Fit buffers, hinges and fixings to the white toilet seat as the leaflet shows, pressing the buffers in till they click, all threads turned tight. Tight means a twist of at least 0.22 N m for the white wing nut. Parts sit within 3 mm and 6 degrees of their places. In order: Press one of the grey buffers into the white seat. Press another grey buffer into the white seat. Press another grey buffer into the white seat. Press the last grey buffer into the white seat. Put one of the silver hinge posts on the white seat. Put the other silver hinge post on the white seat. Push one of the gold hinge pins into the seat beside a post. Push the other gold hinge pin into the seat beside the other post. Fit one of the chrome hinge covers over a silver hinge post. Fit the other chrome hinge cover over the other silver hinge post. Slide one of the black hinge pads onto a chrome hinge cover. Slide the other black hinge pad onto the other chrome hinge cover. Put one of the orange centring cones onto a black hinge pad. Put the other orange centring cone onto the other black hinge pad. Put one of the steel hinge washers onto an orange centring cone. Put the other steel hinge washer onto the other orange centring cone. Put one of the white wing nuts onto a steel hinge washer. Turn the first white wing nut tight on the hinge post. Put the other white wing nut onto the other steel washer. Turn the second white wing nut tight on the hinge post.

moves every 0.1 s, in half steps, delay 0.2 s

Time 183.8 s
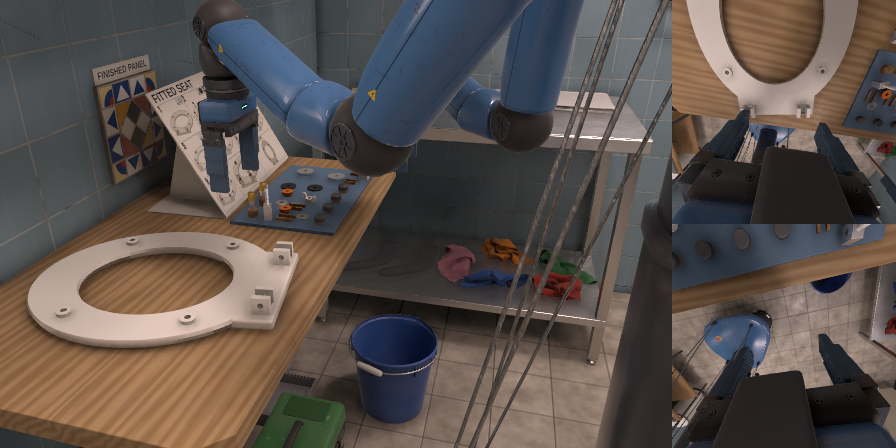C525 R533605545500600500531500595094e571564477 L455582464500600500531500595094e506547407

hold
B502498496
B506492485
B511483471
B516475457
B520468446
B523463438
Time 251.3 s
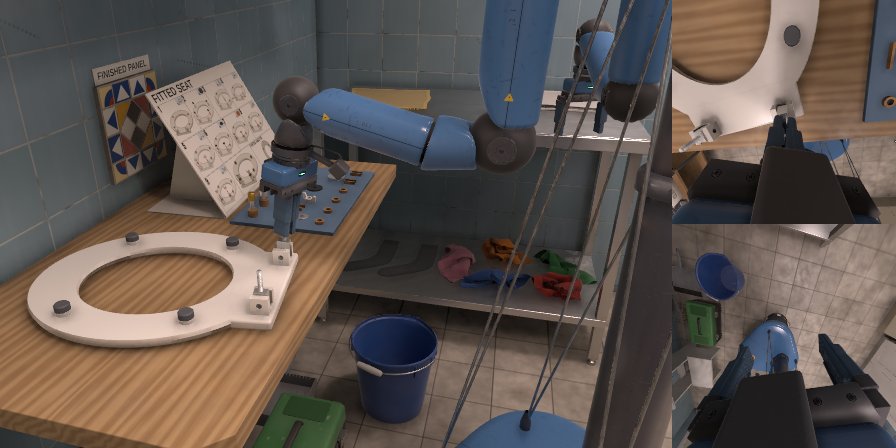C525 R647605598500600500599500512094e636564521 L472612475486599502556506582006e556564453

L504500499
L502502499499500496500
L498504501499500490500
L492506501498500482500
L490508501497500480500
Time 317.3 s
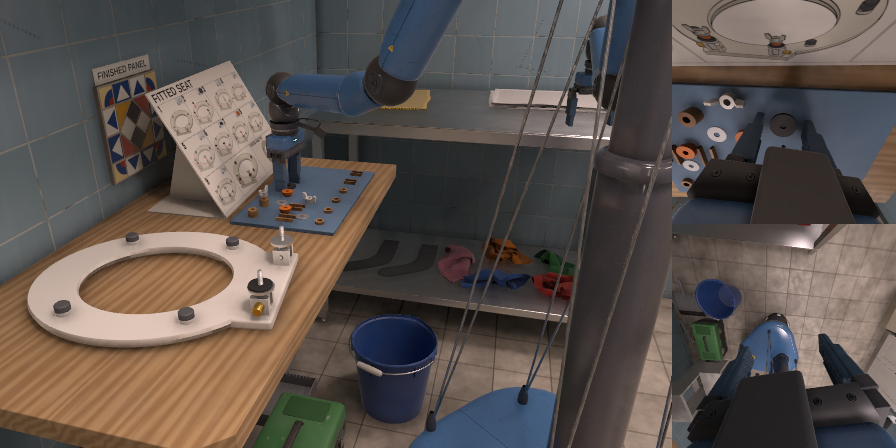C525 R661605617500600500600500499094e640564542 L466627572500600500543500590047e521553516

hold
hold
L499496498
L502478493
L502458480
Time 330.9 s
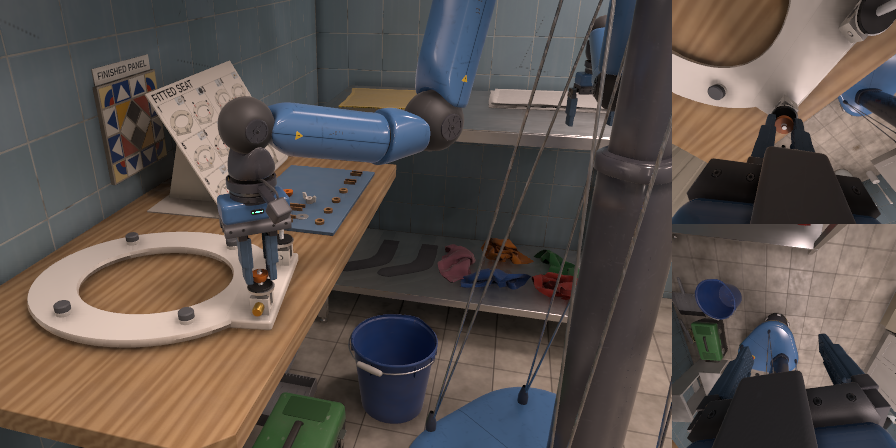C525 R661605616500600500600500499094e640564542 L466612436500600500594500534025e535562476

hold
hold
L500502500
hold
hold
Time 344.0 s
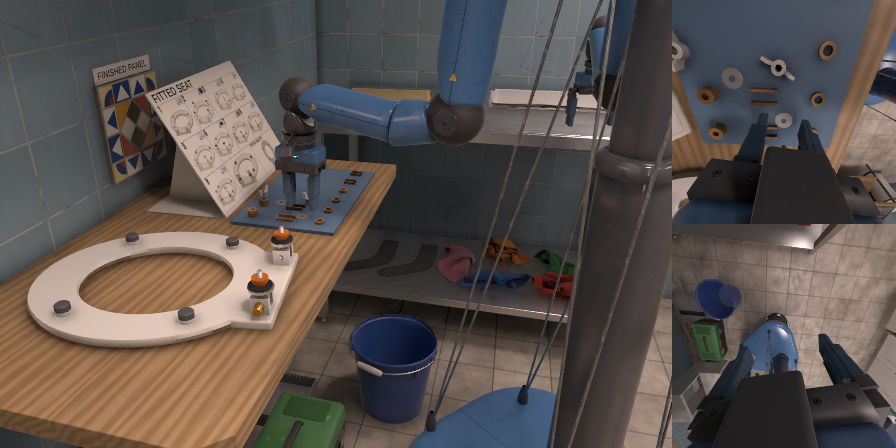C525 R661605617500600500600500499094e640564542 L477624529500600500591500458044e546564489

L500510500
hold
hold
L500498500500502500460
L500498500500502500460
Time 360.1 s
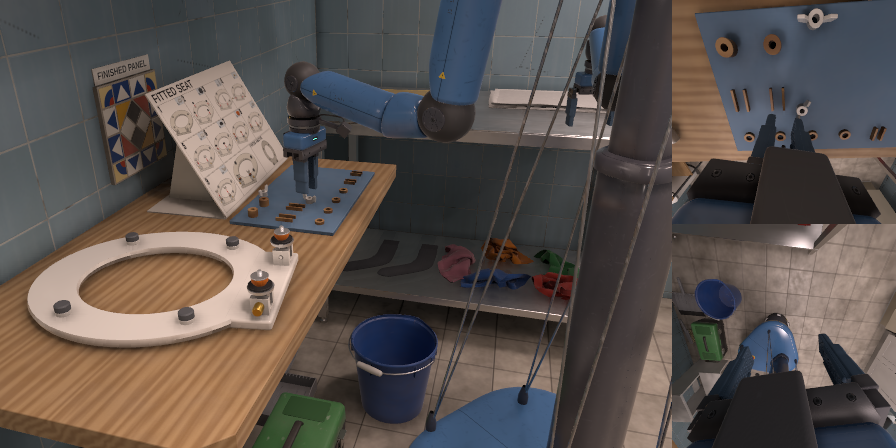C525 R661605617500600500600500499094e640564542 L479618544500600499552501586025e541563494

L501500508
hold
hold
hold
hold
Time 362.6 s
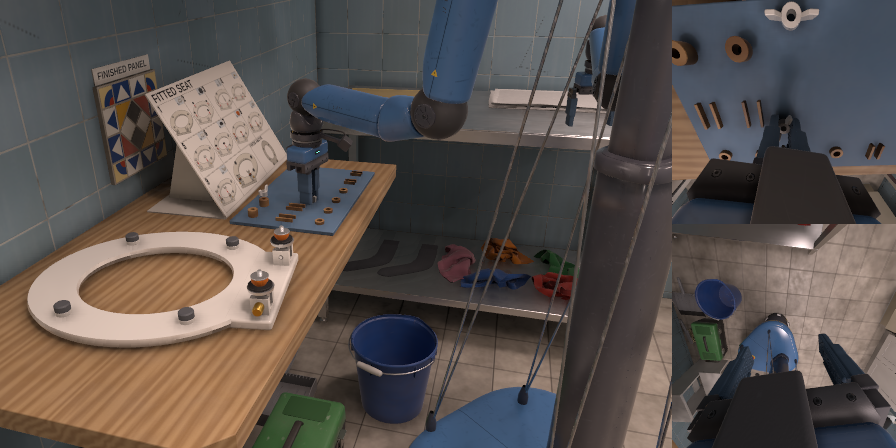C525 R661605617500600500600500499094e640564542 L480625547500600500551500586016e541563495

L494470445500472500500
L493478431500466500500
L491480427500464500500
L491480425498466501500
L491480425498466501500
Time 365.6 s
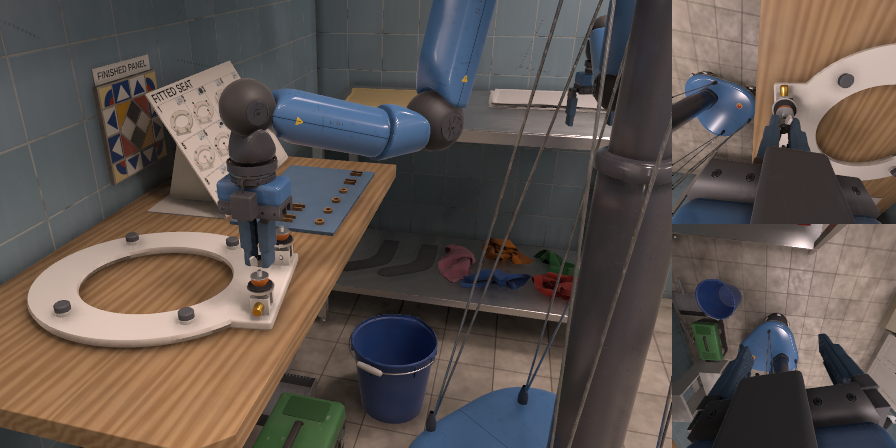C525 R661605616500600500600500499094e640564542 L466606437500600501404500529016e534562476

L500500500
hold
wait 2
L500504500
L497508499
L499508498
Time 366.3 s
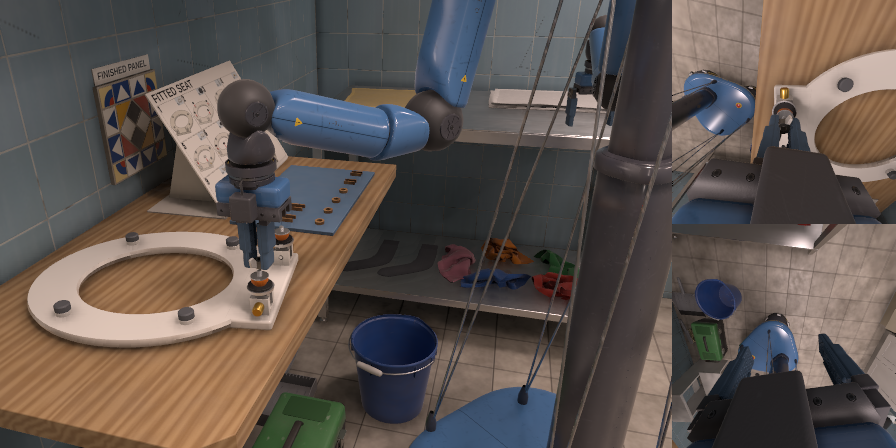C525 R661605616500600500600500499094e640564542 L466606437500600501404500528016e534562475

L500508500
L501508502
L500506500
L500504500
L500502500
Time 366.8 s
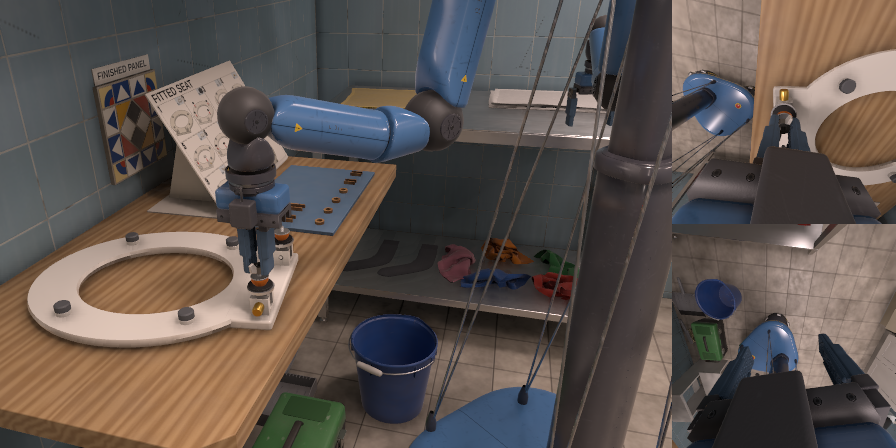C525 R661605616500600500600500499094e640564542 L466608437500600501404500528016e534562476

hold
hold
L500504500500546500500
L500504500500592500500
L500504500500606500500
L500502500500608500500
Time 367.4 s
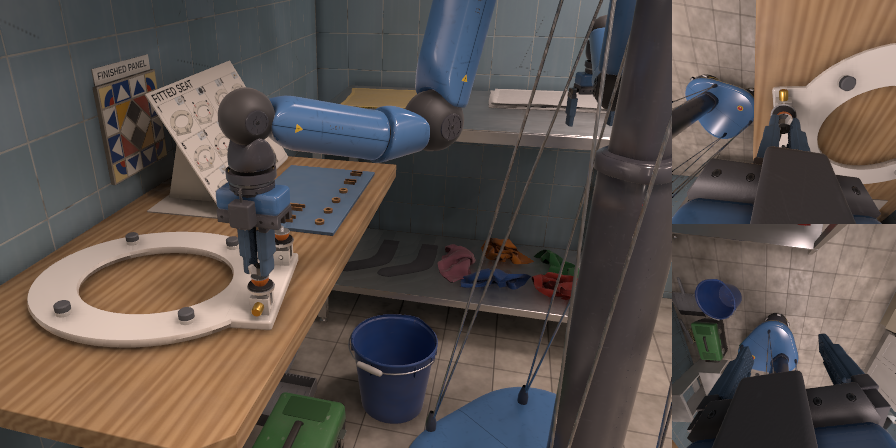C525 R661605617500600500600500499094e640564542 L466608437500600500414500550016e534562476

L500502500500610500500
L500502500500608500500
L500502500500608500500
L500502500500608500500
L501502497500608500500
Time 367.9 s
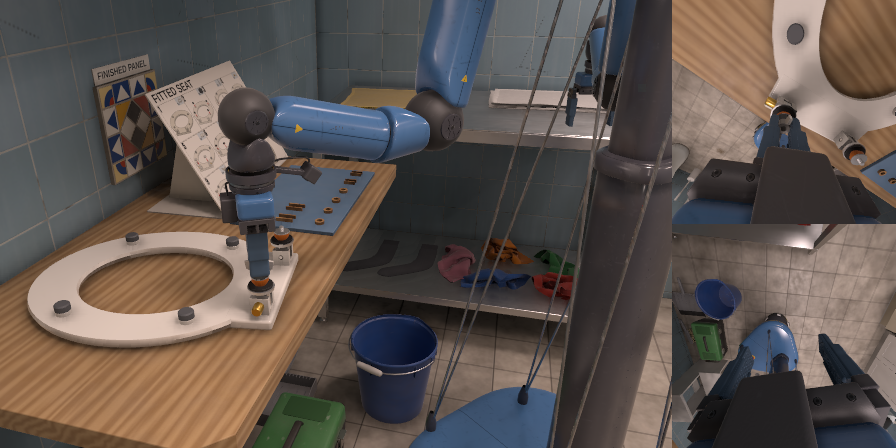C525 R661605617500600500600500499094e640564542 L466608437500600500509500600016e534562476

L501502497500608500500
L499502498498608501500
L499502498498608501500
L499502498500610500500
L499502498500608500500
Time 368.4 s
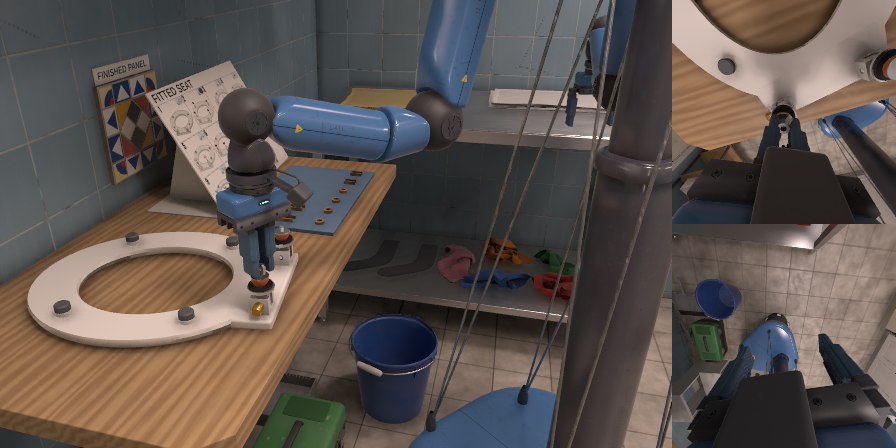C525 R661605617500600500600500499094e640564542 L466608437500600500586500552016e535562476

L499502498498608501500
L499502498498608501500
L499502498500608500500
L499502498500600500536
L499502498500562500500
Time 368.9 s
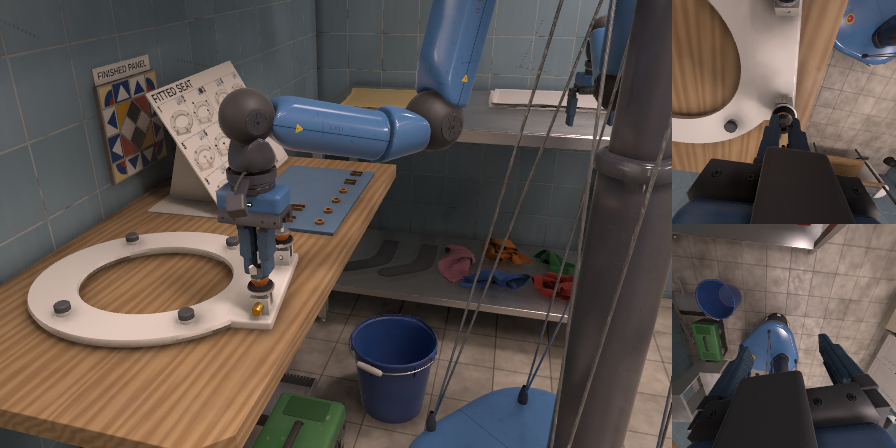C525 R661605617500600500600500499094e640564542 L466608437500600500583500444016e535562476

L499502498500522500500
hold
hold
hold
hold
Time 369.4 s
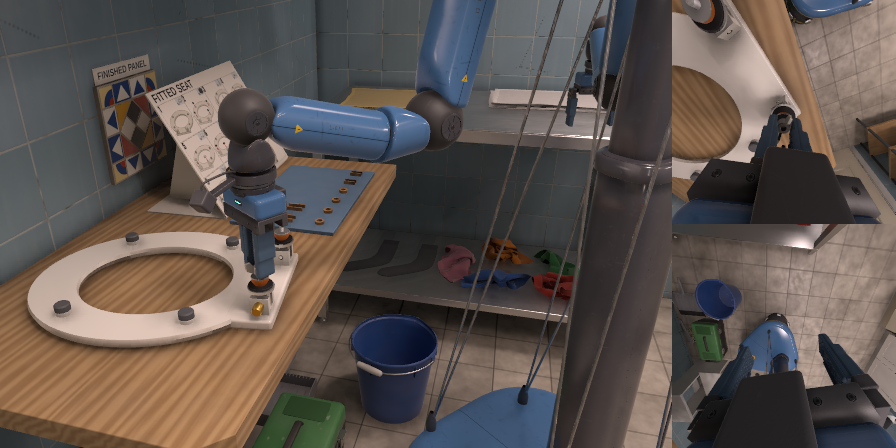C525 R661605616500600500600500499094e640564542 L466609437500600500564500423042e534562476

hold
hold
hold
L500500500500488500500
L501502502500472500500
L501502502500440500500
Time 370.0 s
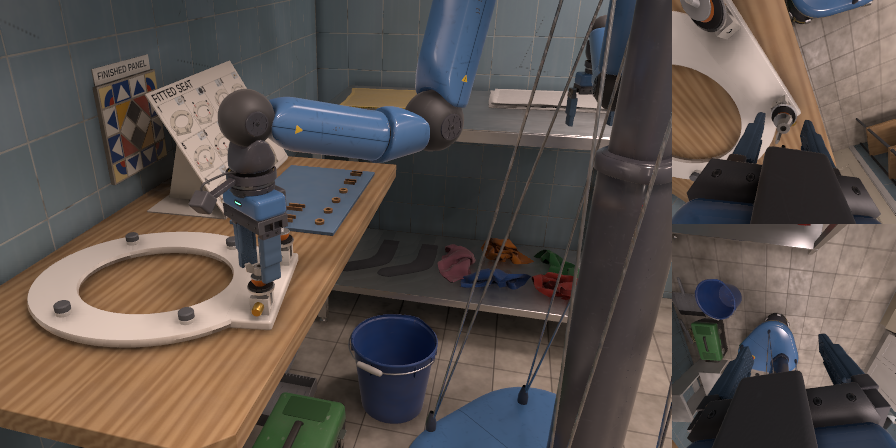C525 R661605617500600500600500499094e640564542 L466609437500600500565500424052e535562476

L501500502500410500500
L500500500500396500500
L500500500500394500500
L500500500500394500500
L500500500500392500500
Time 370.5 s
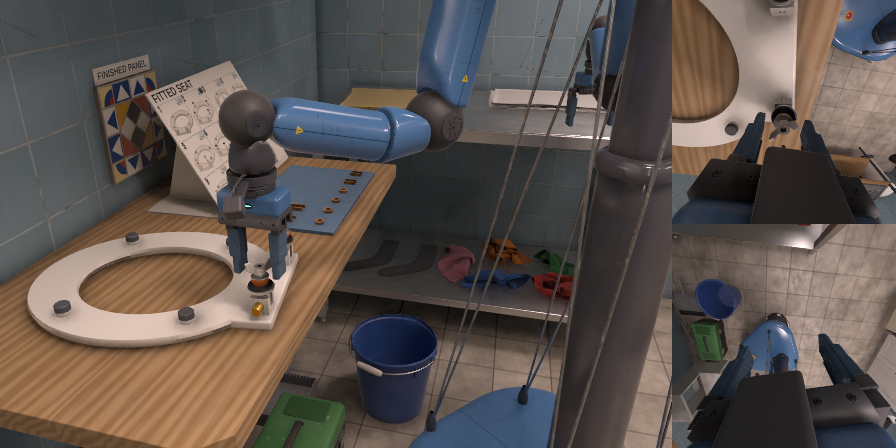C525 R661605617500600500600500499094e640564542 L466609437500600500600500498052e535562476

L500498500500392500500
L500498500500394500500
L500500500500394500500
L500500500500394500500
L502500499502394499500
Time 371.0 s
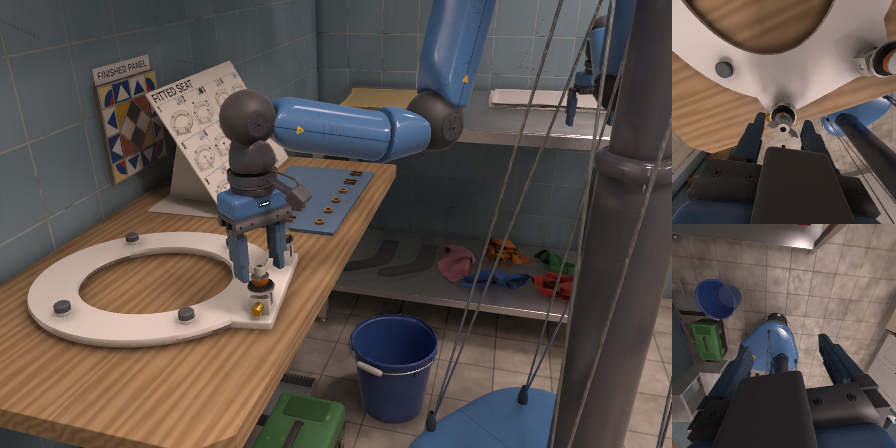C525 R661605616500600500600500499094e640564542 L466609437500600500562500579052e535563476

L502500499502394499500
L500500500500394500500
L500500500500394500500
L500500500500394500500
L500498500500392500500
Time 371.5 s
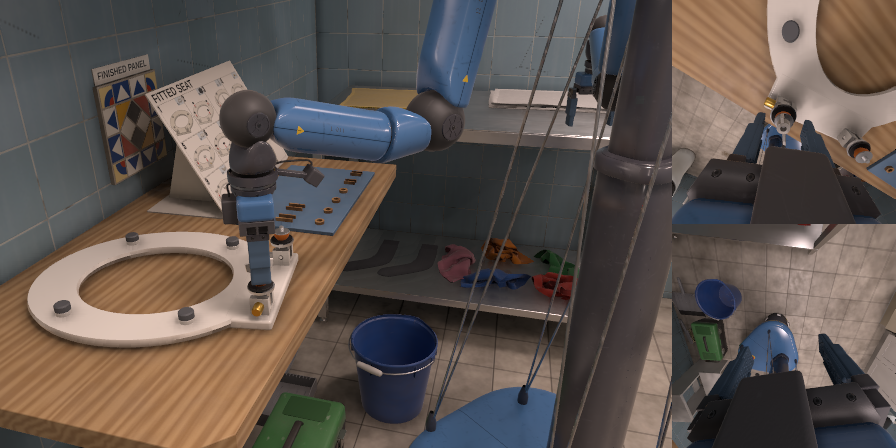C525 R661605616500600500600500499094e640564542 L466609437500600500465500593052e535563476

L500498500500392500500
L500500500502394499500
L500500500502394499500
L500500500500394500500
L500500500500394500500
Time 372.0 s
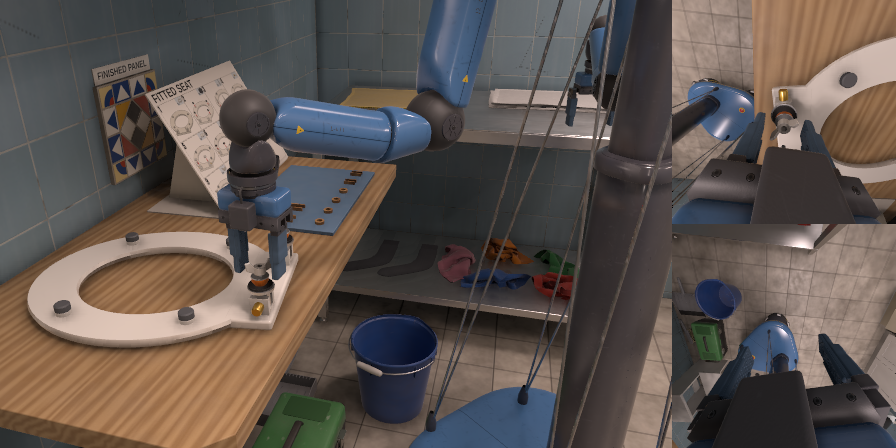C525 R661605617500600500600500499094e640564542 L466609437500600501402500518052e535562476

L500500500500394500500
L500498500500394500500
L500498500500394500500
L500500500500394500500
L500500500500392500500
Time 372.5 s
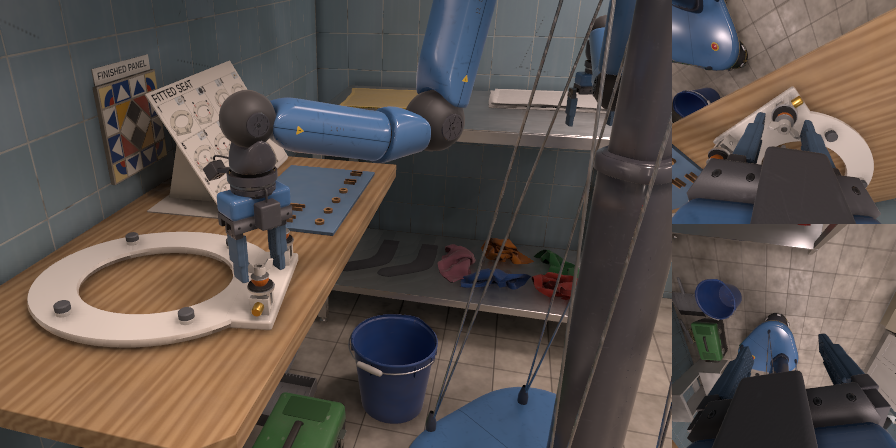C525 R661605617500600500600500499094e640564542 L466609437500600500434500425052e535562476

L500500500500392500500
L500500500500402500500
L500500500500440500500
hold
hold
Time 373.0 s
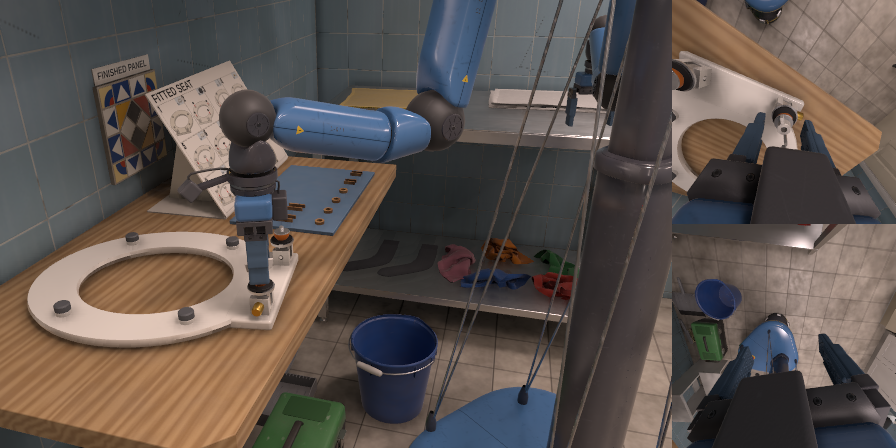C525 R661605617500600500600500499094e640564542 L466609437500600500523500403052e535562476

L500500500500500500460
L500500500500500500460
L500498500500500500460
L500498500500500500460
L500500500500500500468
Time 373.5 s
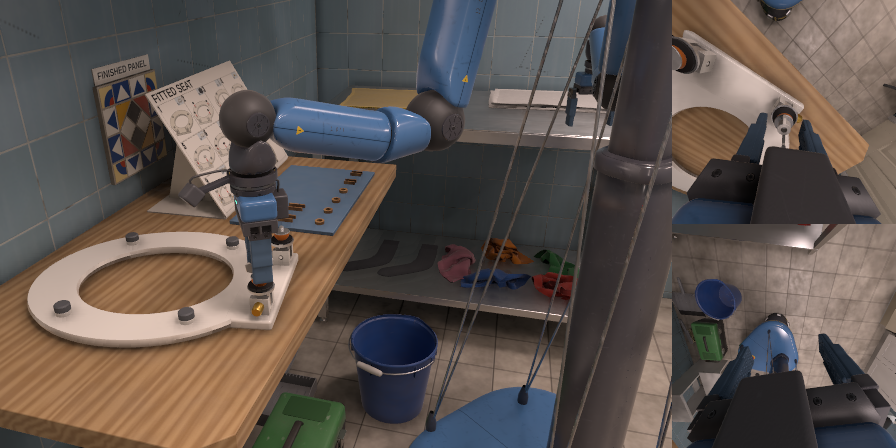C525 R661605616500600500600500499094e640564542 L466609437500600500527500404025e535562476

hold
L500500500500508500500
L500500500500544500500
L500500500500582500500
L500500500500598500500
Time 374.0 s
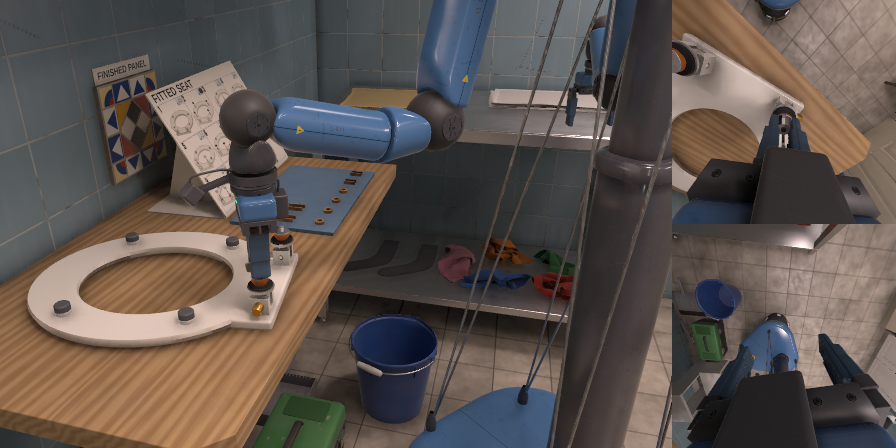C525 R661605616500600500600500499094e640564542 L466609437500600500513500401017e535562476

L500500500500600500500
L500500500500602500500
L500500500500602500500
L500500500501602502500
L501500502501600502500
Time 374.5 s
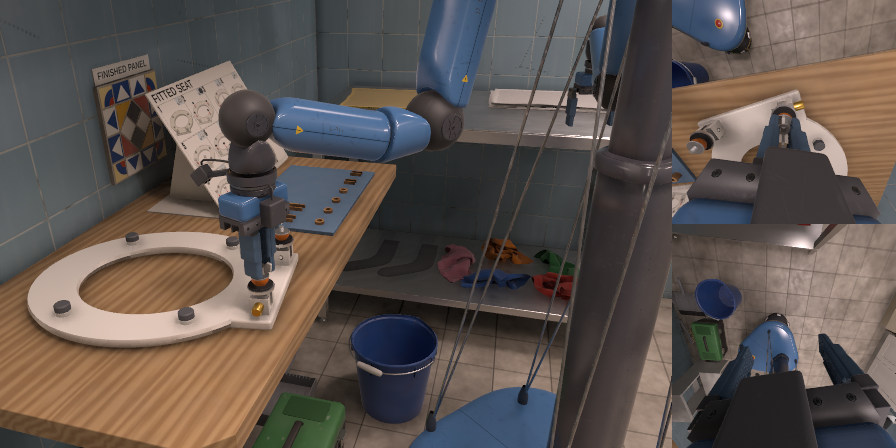C525 R661605616500600500600500499094e640564542 L466609437500600500426500433017e535562476

L501500502500600500500
L501500502500602500500
L501500502500602500500
L501500502500602500500
L501500502502602499500
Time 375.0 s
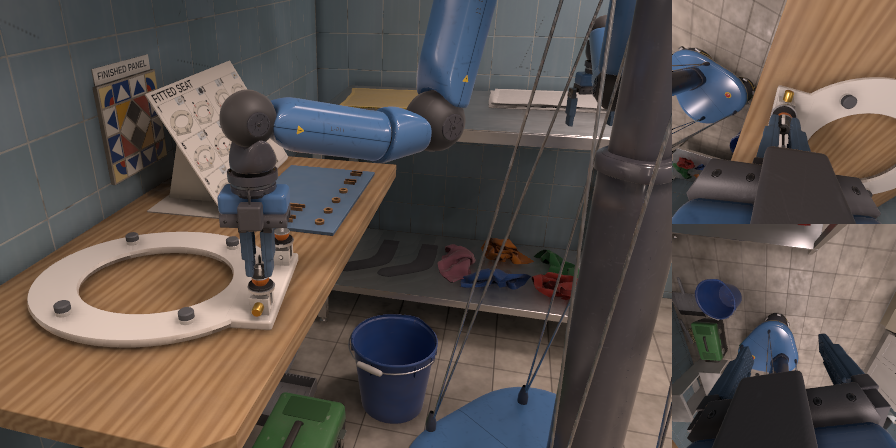C525 R661605616500600500600500499094e640564542 L466609437500600500403500524017e535563476

L501500502502600499500
L501500502500600500500
L501500502500602500500
L501500502500602500500
L501500502502602499500
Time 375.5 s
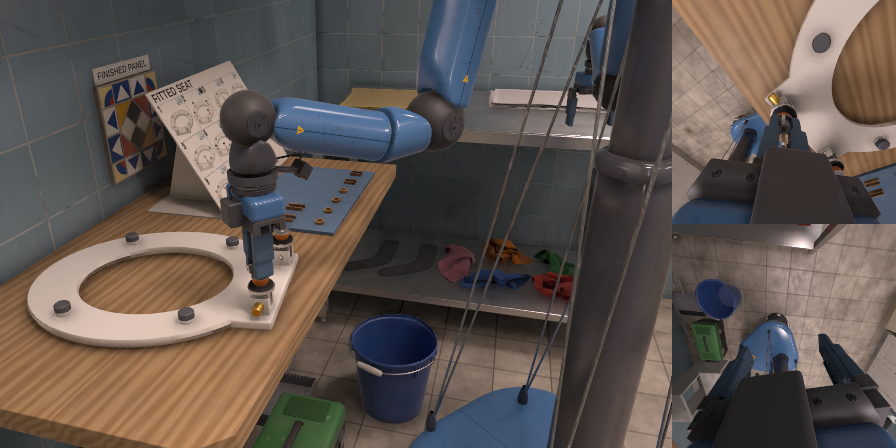C525 R661605616500600500600500499094e640564542 L466609437500600500465500594017e535563476

L501500502502602499500
L501498502500602500500
L501498502500602500500
L501498502502600499500
L501498502502600499500
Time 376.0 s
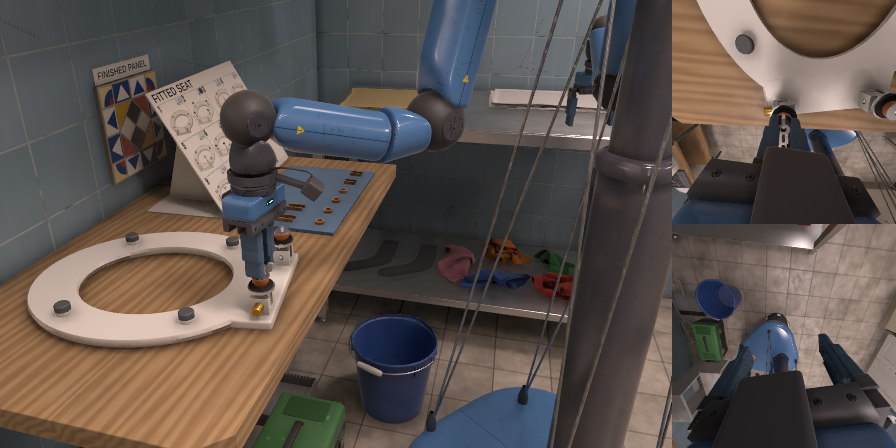C525 R661605616500600500600500499094e640564542 L466609437500600500566500575017e535563476

L501498502500602500500
L501498502500602500500
L501498502502602499500
L500498500502602499500
L500498500500602500500
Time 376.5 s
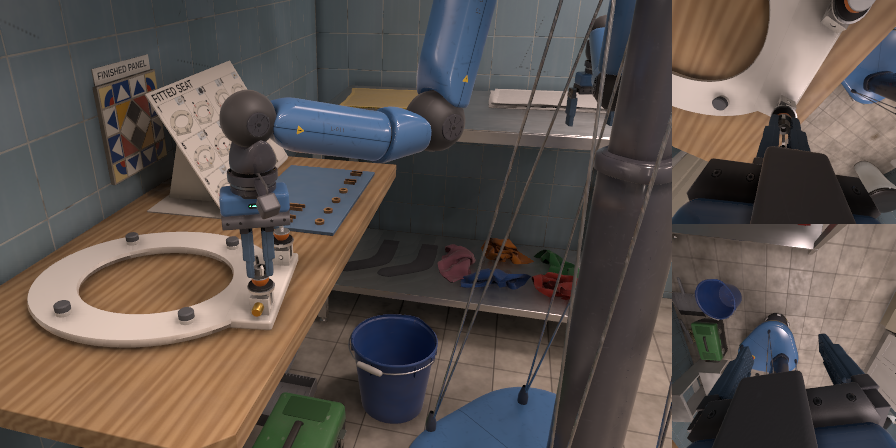C525 R661605616500600500600500499094e640564542 L466609437500600500600500497017e535563476

L500498500500600500500
L501498502500594500536
L500498500500558500500
L500498500500520500500
hold
